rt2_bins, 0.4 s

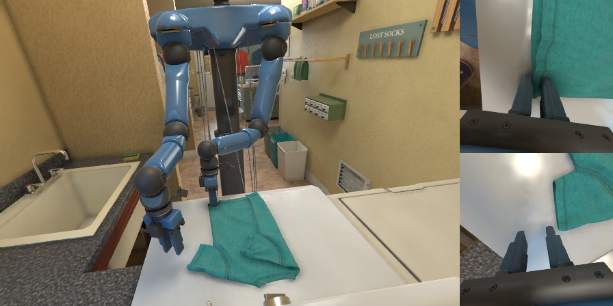R 642 -250 992, 5 9 -99, 45 89 10, 31. L 396 -127 951, 11 0 -99, 99 0 11, 17. Base. Camera 1113 -103 1478, -91 7 -40, 11 99 -7

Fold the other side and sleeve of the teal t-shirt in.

0 128 128 128 128 128 128 170 131 128 127 128 128 128 235 128 128 128
